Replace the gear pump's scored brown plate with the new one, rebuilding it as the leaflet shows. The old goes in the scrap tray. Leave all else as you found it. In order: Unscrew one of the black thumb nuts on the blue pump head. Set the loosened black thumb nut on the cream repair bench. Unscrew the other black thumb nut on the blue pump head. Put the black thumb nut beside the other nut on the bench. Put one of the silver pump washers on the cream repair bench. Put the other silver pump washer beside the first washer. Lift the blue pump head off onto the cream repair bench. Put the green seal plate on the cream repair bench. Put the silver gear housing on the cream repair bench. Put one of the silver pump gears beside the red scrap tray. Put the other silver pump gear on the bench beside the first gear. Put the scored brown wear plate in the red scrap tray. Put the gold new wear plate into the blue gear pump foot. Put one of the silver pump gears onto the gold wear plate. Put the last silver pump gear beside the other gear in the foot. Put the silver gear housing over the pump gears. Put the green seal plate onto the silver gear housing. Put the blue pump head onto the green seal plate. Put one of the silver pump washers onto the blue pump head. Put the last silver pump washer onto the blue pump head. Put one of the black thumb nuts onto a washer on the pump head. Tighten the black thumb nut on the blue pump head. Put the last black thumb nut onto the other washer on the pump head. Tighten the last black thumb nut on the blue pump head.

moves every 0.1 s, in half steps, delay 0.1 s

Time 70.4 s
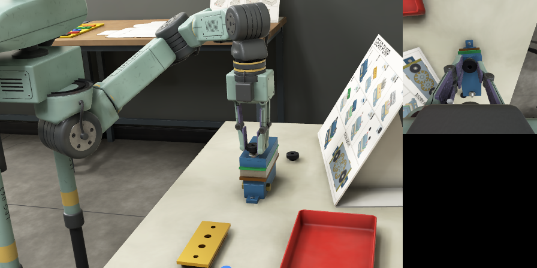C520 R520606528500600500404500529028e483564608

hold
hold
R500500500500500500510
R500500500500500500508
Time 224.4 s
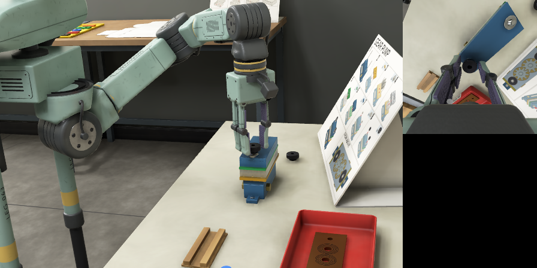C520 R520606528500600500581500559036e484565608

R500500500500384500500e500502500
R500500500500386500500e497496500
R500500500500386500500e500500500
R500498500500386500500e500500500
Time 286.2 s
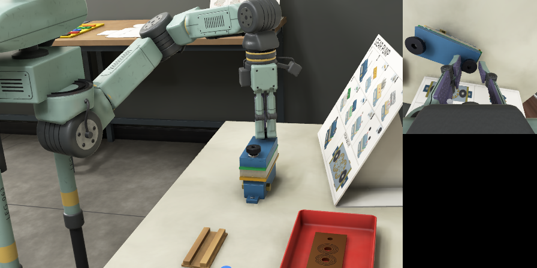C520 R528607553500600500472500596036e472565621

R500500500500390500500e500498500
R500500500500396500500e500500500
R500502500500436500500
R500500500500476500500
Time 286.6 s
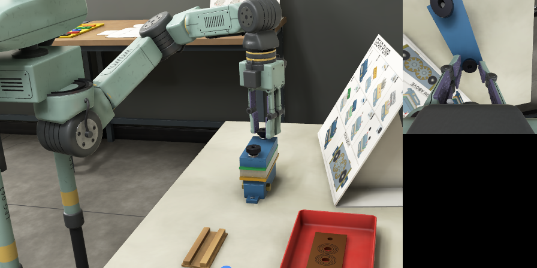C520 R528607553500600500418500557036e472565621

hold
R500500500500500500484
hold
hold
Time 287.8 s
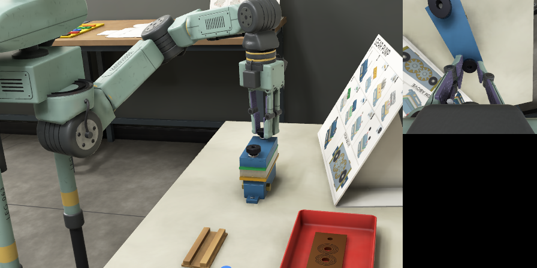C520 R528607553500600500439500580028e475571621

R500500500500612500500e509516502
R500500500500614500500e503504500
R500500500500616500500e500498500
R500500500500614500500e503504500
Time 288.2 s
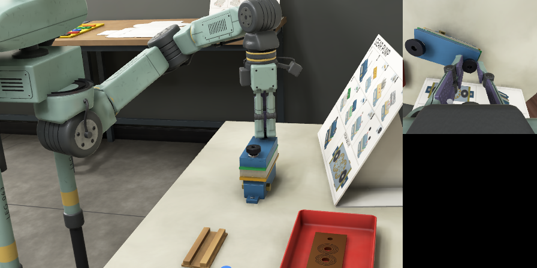C520 R528607553500600500506500600028e476573622

R500500500500614500500e501500498
R500500500500612500500e500502500
R500500500500614500500e497498500
R500500500500616500500e502504501
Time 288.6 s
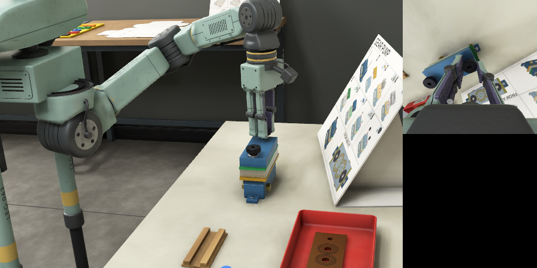C520 R528607553500600500576500564028e477574621

R500500500500616500500e499500502
R500500500500614500500e494492501
R499500502500614500500e496498502
R499500502498610499500e499500502
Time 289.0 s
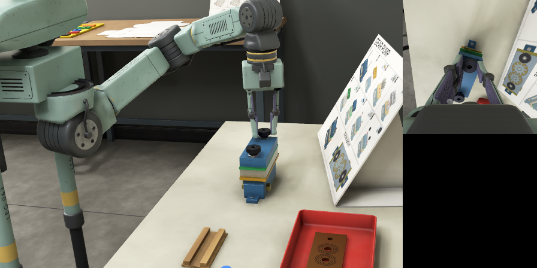C520 R528607552500600500597500477028e477573621

R499500502498596499500e496496502
R499500502501578498500
R499500502501568498500e504510501
R499500502500568500500e497496500
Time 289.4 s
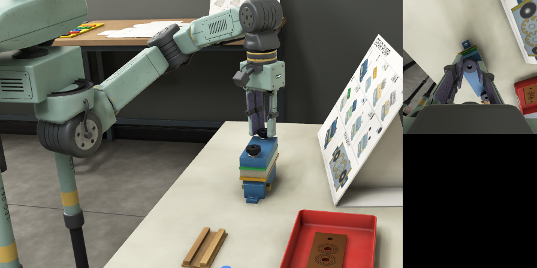C520 R528607552500600500568500427028e477573621

R499500502500570500500
R499500502500564500500
R499500502500542500500
hold
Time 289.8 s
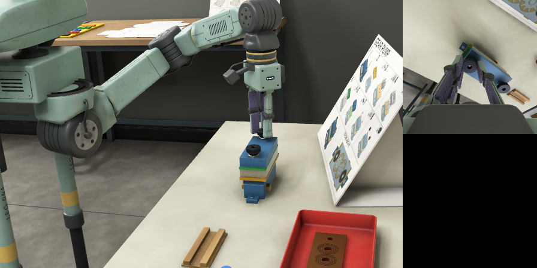C520 R528607552500600500523500403028e478575621

hold
R502500501
R502500501500502500514
hold
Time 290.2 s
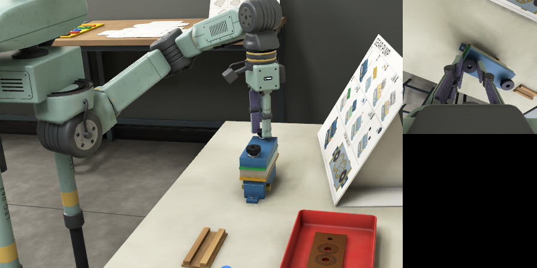C520 R528607552500600500520500402029e478576621

hold
hold
R500498500
R500482500e495484496
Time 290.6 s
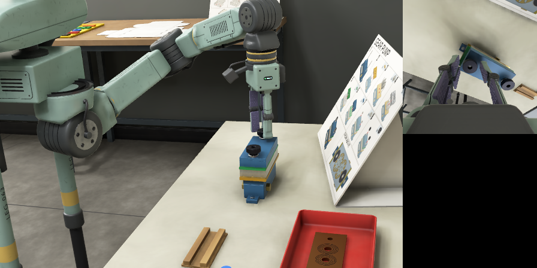C520 R528607553500600500520500402042e478576621

R498462499500500500538
R497440500
R494426505
R482422521
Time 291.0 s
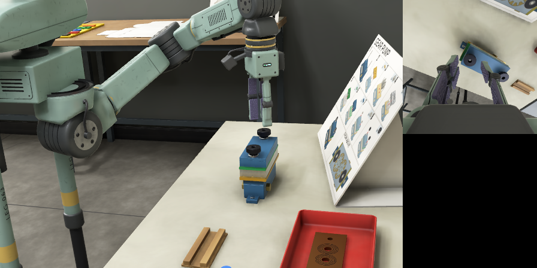C520 R528596553500600500520500402053e477569619

R464434538
R452456551
R448478553e440488540
R455490547e444490535
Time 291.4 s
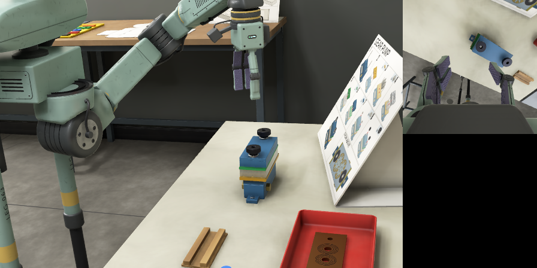C520 R520586561500600500520500402080e471566622

R467494535e459494525
R484498518
hold
hold
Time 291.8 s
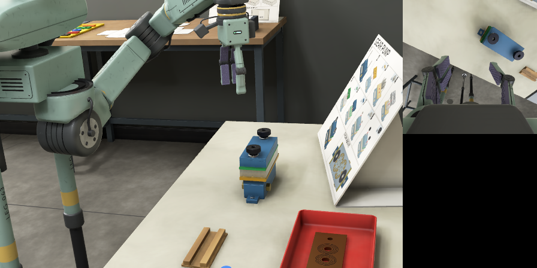C520 R515585567500600500520500402080e462565628

hold
hold
hold
hold
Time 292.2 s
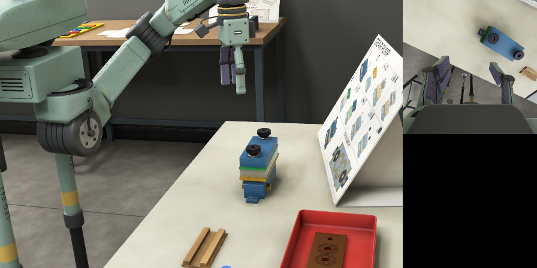C520 R515585567500600500520500402080e462565628

hold
hold
hold
hold
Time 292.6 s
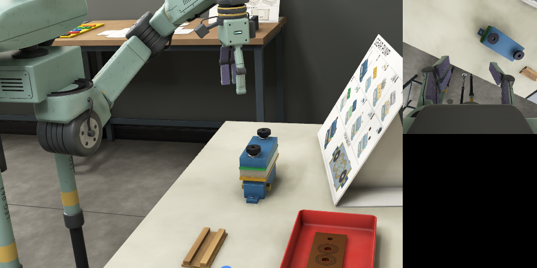C520 R515585567500600500520500402080e462565628

done
